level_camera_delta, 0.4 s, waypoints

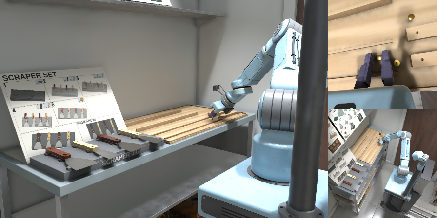R 232 329 1481, -54 71 45, 65 1 76, 18. Base. Camera 363, 0 20 98, 100 0 0

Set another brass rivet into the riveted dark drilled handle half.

R499505499500500500500 B500500500
